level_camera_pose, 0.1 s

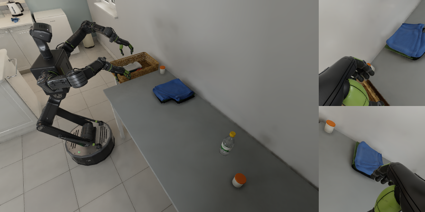R -307 775 1118, 18 98 4, 95 -18 26, 82, tips 15 -2 124, 21 94 126, 4 95 126, -12 95 122, -27 93 108. L -294 675 1353, 9 100 1, -98 9 -19, 59, tips 15 -10 125, 21 -84 126, 4 -84 126, -13 -84 122, -28 -86 109. Base. Camera 1811, -1 70 71, 100 2 0
R423694530518598504595482526082t500500500i500500500m500500500r500500500l500500500 L426669588509600501402509481059t500500500i500500500m500500500r500500500l500500500 B500500500

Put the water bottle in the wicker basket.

R423694530518598504595482526081l500503499 L426669588509600502402509481059 B511478500
